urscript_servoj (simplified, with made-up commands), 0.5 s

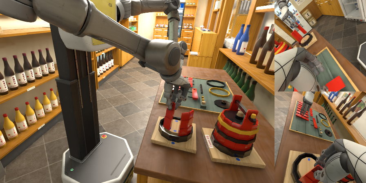R joints 71 73 -91 123 77 -31 2, 553 -201 967, -1 -2 -100, 40 92 -2, 5, tips 17 40 134, 26 61 136, 6 60 136, -11 46 60. L joints 81 74 -134 117 10 8 42, 462 259 884, 4 -1 -100, -13 99 -1, 37, tips 14 -24 134, 26 -77 135, 6 -77 136, -11 -43 72. Torso joints 801. Base. Camera 642 -735 1267, -36 83 -43, 91 42 4
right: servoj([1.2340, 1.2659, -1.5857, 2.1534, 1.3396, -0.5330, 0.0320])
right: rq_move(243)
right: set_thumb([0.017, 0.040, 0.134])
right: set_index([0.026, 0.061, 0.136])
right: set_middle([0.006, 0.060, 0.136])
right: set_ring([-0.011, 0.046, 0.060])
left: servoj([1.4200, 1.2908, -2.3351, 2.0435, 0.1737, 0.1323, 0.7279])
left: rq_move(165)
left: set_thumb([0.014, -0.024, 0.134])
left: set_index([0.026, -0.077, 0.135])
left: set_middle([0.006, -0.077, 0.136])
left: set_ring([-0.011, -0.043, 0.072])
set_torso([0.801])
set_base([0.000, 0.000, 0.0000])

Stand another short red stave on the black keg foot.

right: servoj([1.2338, 1.2645, -1.5878, 2.1528, 1.3378, -0.5381, 0.0303])
right: rq_move(255)
right: set_thumb([0.018, 0.057, 0.128])
right: set_index([0.024, 0.053, 0.133])
right: set_middle([0.006, 0.050, 0.132])
right: set_ring([-0.011, 0.046, 0.061])
left: servoj([1.3994, 1.2540, -2.3500, 1.9886, 0.1921, 0.1732, 0.7294])
left: set_thumb([0.015, -0.024, 0.134])
left: set_index([0.025, -0.077, 0.135])
left: set_middle([0.006, -0.078, 0.136])
set_base([0.000, 0.000, 0.0002])
